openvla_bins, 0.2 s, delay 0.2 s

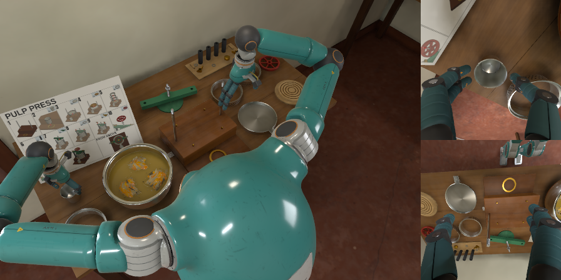R 101 -156 1072, -2 56 83, -80 49 -35, 126, tips 0 -75 146, 12 74 147, -12 74 147. L -512 171 1115, -3 56 83, 92 33 -20, 68, tips 0 43 146, 12 -42 147, -12 -42 147. Base. Camera 1104, 2 -56 -83

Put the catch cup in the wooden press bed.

128 128 128 128 128 128 255 128 128 128 128 128 128 128 128 128 128 131 132 128 128 128 142 128 128 128 128 128 128 128 128 128 128 128 128
